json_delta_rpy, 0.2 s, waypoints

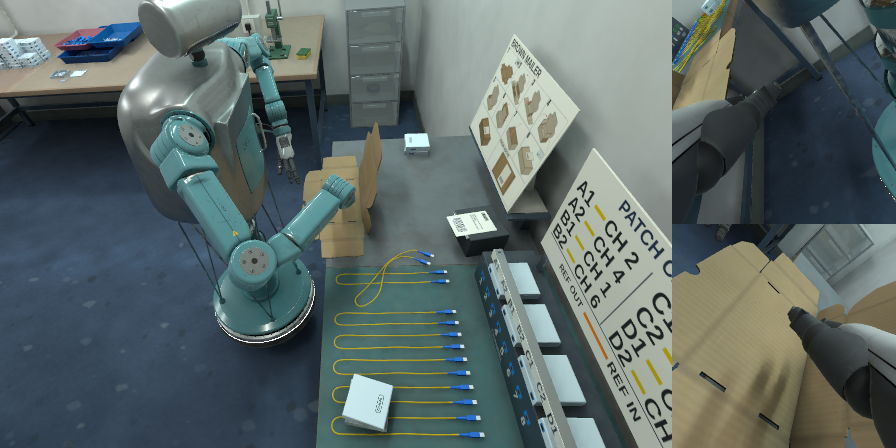R 414 -122 843, 7 0 -100, 9 100 1, 30, tips 55 104 74, 27 143 97, 5 154 102. L 190 203 769, 3 1 -100, -35 94 0, 29, tips 56 -104 74, 27 -143 97, 4 -153 102. Base. Camera 456 -878 1621, -7 68 -73, 100 2 -7

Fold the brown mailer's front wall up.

{"right": {"position": {"x": -1.2, "y": 50.0, "z": 0.0}, "rotation": {"roll": -0.2, "pitch": 0.0, "yaw": 0.4}, "grip": 0.30, "thumb": {"thumb_x": 0.1, "thumb_y": -0.1, "thumb_z": 0.0}, "index": {"index_x": 0.0, "index_y": -0.2, "index_z": 0.2}, "middle": {"middle_x": -0.2, "middle_y": -0.8, "middle_z": 0.9}}, "left": {"position": {"x": 0.8, "y": 1.0, "z": 0.8}, "rotation": {"roll": 0.0, "pitch": -0.1, "yaw": 0.0}, "thumb": {"thumb_x": -0.9, "thumb_y": 0.2, "thumb_z": 0.2}, "middle": {"middle_x": 0.9, "middle_y": 0.5, "middle_z": 1.1}}, "base": {"forward": 0.5, "left": 0.5, "turn_left": 0.0}}
